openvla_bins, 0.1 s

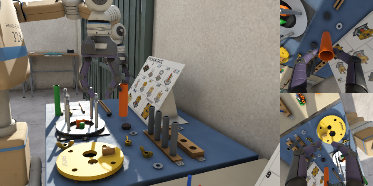R -106 0 592, -3 97 24, -99 -6 12, 26, tips 0 -22 146, 0 21 146. L -73 -26 981, 12 98 16, 47 -20 86, 34, tips 0 25 146, 0 -25 146. Base. Camera 367, 3 -97 -24

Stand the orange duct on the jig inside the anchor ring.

128 128 128 128 128 128 53 128 128 128 128 128 128 119 125 114 128 140 131 38 128 128 128 128 128 128 128 128 128
